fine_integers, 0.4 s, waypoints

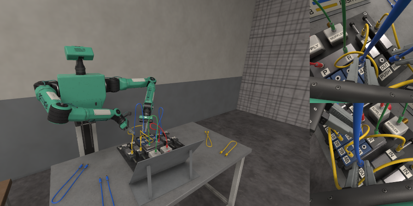R 389 285 151, 24 58 -78, 91 -41 -2, 13. L 423 370 155, 46 -42 -78, -67 -75 1, 13. Base. Camera 1354 -139 706, -80 52 -29, 54 84 1
38857,28473,15141,-22293,-14329,-7704,1250,42315,37025,15483,25744,-9774,9030,1263,0,0,0

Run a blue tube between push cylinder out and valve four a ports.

38944,28389,10845,-22206,-14589,-7765,0,42345,36956,11186,25706,-9926,9071,0,0,-13,-2
